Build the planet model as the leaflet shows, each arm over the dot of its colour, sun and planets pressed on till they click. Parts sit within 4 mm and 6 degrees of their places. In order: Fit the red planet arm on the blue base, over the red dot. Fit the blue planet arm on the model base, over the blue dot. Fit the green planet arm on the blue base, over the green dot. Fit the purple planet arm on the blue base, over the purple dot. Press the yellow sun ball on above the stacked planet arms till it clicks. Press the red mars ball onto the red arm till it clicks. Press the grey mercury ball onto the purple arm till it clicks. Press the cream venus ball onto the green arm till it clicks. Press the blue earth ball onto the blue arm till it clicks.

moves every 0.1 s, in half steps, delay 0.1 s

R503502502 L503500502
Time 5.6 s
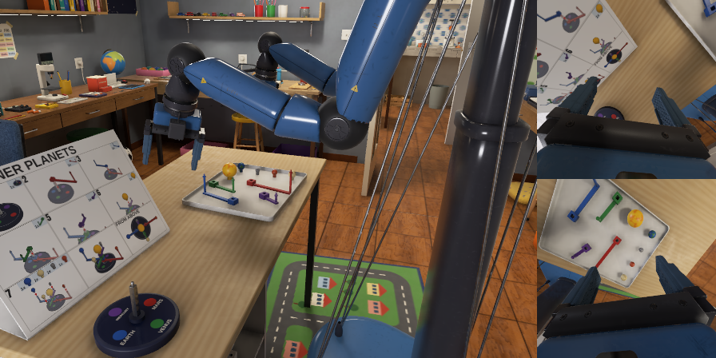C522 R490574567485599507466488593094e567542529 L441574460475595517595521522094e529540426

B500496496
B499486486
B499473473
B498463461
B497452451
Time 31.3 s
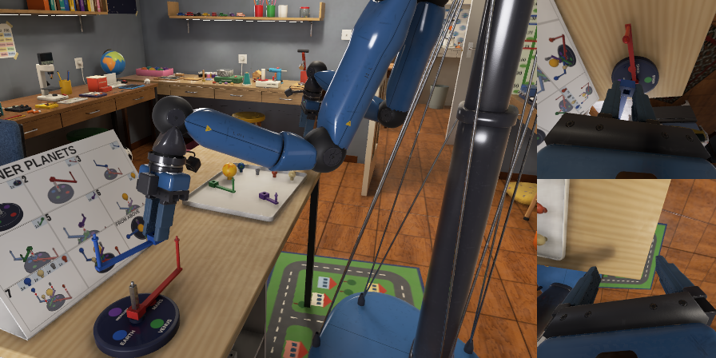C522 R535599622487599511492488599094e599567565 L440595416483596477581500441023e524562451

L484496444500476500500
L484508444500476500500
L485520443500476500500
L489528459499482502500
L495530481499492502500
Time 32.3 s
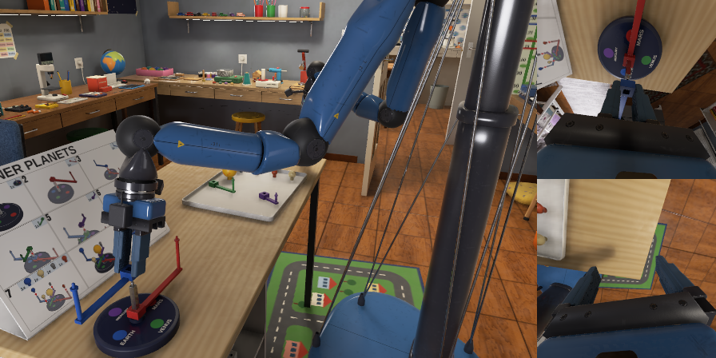C522 R535599622487599511492488599094e599567565 L435600396490596472594500467023e514556443

L501516503498500499500
L501526503
L501526503
L502520501
L500524500
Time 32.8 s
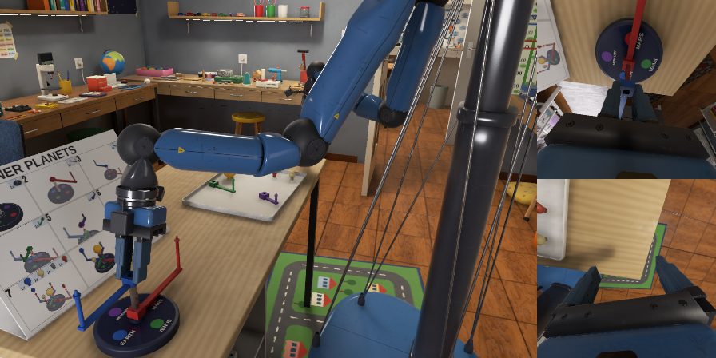C522 R535599622487599511492488599094e599567565 L435604396491595472594500467023e514556443

L500530500
L500542500500498500500
L502548501
L502542501
L502532501
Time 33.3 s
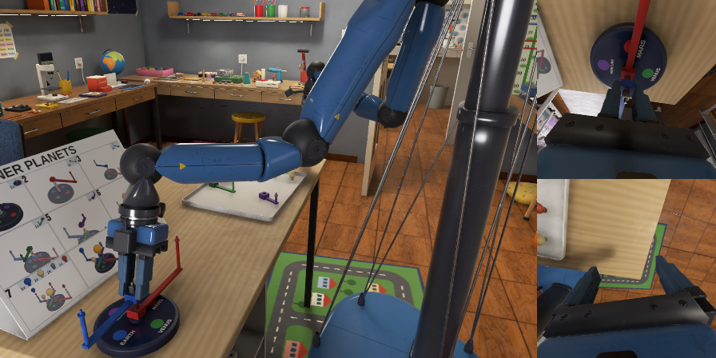C522 R535599622487599511492488599094e599567565 L435614396491595471595500468023e514556444

L502516501
hold
L502504501
hold
L502504501500500500513
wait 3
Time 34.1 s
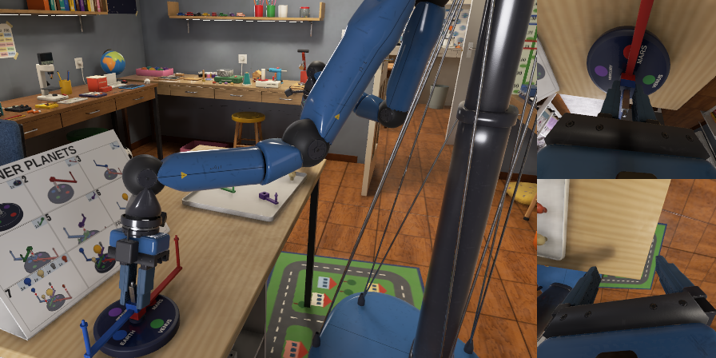C522 R535599622487599511492488599094e599567565 L435618396490595471595500468023e514556444

hold
hold
hold
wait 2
L498502499
L499502497
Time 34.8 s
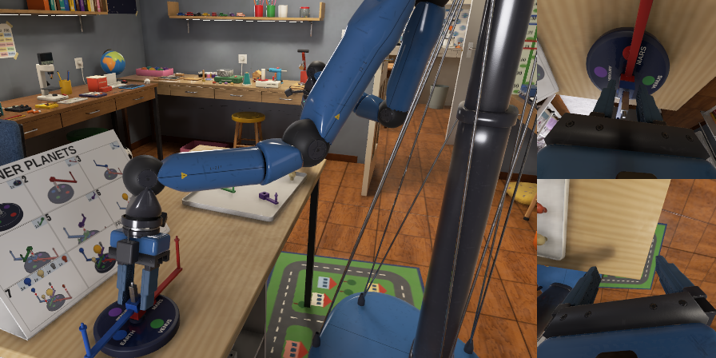C522 R535599622487599511492488599094e599567565 L435618396490595471595500468036e514556444

L499500497
hold
L500502500
hold
L501498503
L502480508
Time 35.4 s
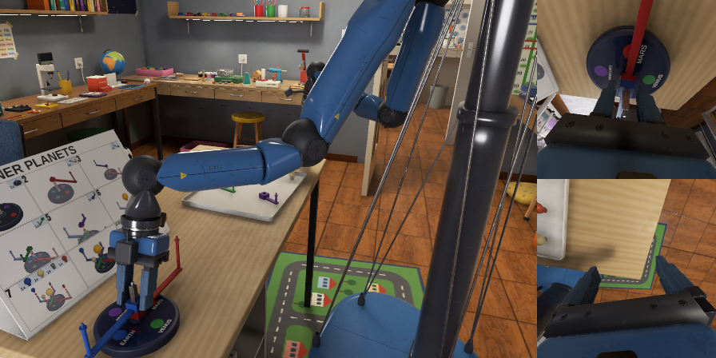C522 R535599622487599511492488599094e599567565 L435618396490595471595500468036e514556443

L504460516501502498500
L502454532501506498500
L500458544501510498500
L497476545503512499500
L493494547504514498500
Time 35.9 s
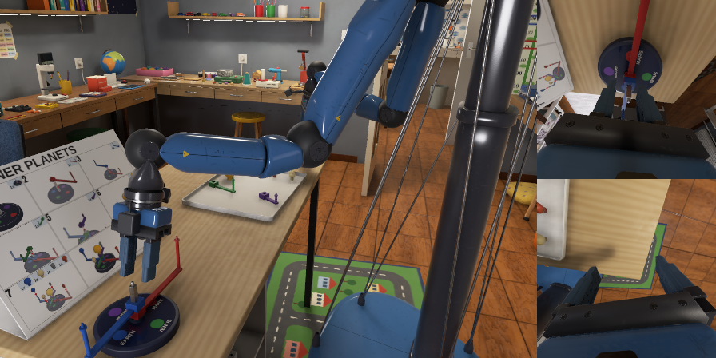C522 R535599622487599511492488599094e599567565 L435607404489596473593500463036e516558446

L489506575506524497500
L486510603506534497500
L488510620505540499500
L488510627507542500500
L494512629507544500500
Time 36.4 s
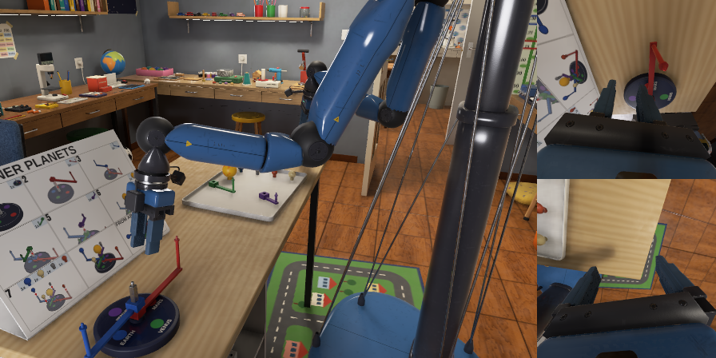C522 R535599622487599511492488599094e599567565 L432608430485597481578500437036e519560454

L497510628508544502500
L501512628508544502500
L506512629505544503500
L510512629504544505500
L513510628505544507500
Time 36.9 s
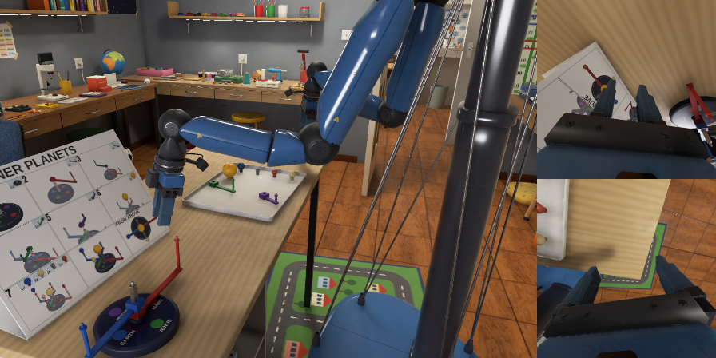C522 R535599622487599511492488599094e599567565 L432611466478597495545505411036e524563463

L518510628505544507500
L522510629503544506500
L524510625504544509500
L530510624503544511500
L534510624502544513500
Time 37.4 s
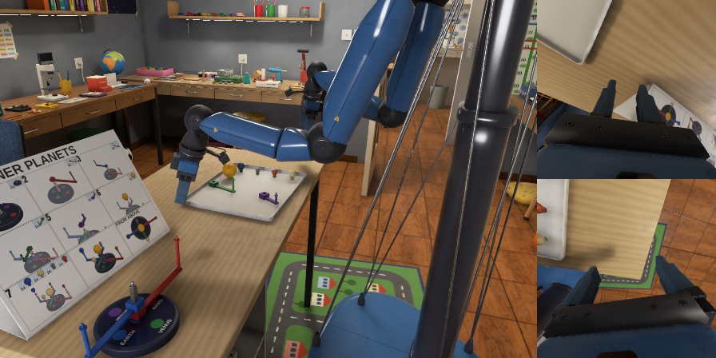C522 R535599622487599511492488599094e599567565 L438613502471595508503509400036e529564470

L537510623501544514500
L539510623501542514500
L540508621501540514500
L542508615500540516500
L542508606498536515500
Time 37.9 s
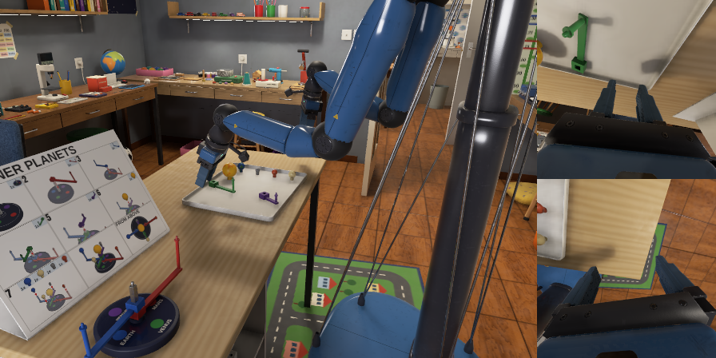C522 R535599622487599511492488599094e599567565 L449615537464591521462506408036e534565477

L540508590499530513500
L532506572500524512500
L517504538499514506500
L506502510
L500502500
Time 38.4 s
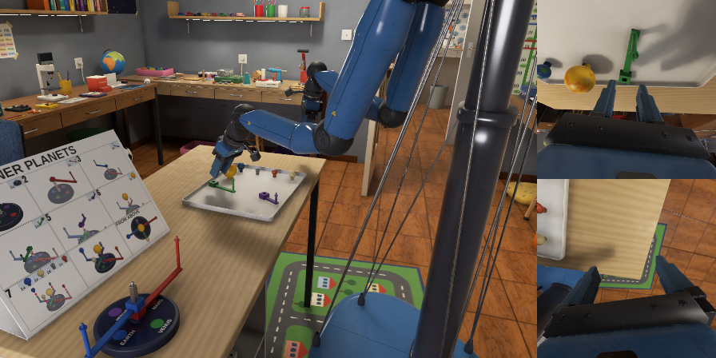C522 R535599622487599511492488599094e599567565 L457616555461588527442499418036e536564482

hold
L500504500
L497516505502500501500
L491530511502502501500
L487538514
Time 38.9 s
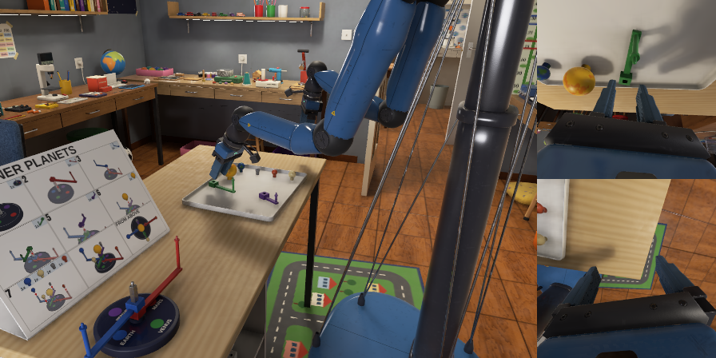C522 R535599622487599511492488599094e599567565 L456619556461587528442500419036e536564483

L485538514
L487532511
L490524506
L496514502
hold
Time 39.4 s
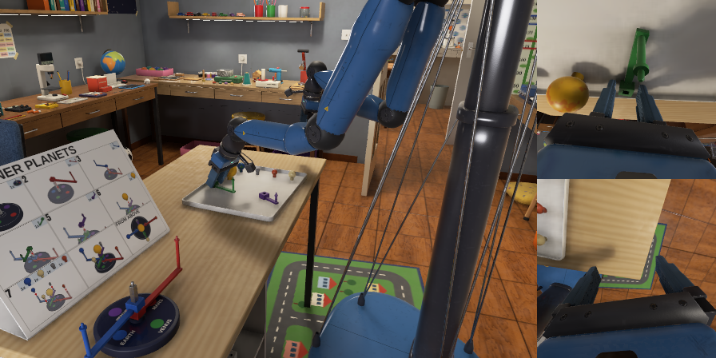C522 R535599622487599511492488599094e599567565 L453627559461587528441500419036e531561487

hold
L500502500501500498478
hold
hold
hold
L501502498
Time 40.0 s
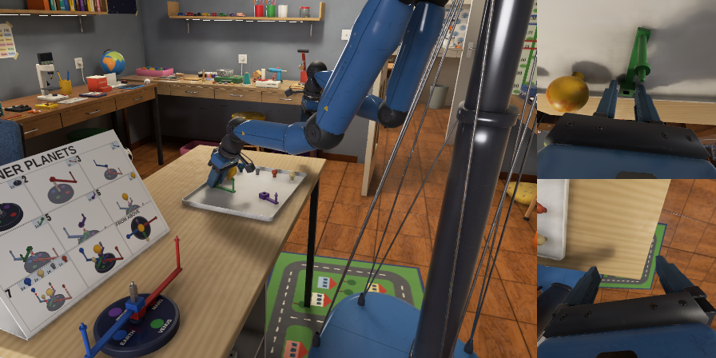C522 R535599622487599511492488599094e599567565 L453627559461588529441501419024e531561487

hold
hold
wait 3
L499504502
hold
hold
